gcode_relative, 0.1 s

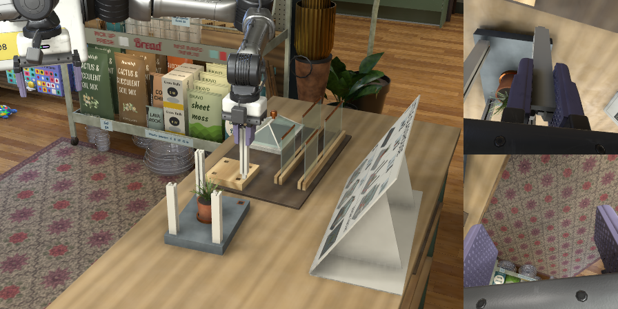R 516 50 390, 0 0 -100, 0 -100 0, 94. L 436 474 173, 0 0 -100, 62 78 0, 18. Base. Camera 1707 65 840, -85 25 -47, 29 96 -1

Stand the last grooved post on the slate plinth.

T2 G91 G1 X15.6 Y-7.6 Z-3.1 A0.1 B0.0 C0.8 S0.1
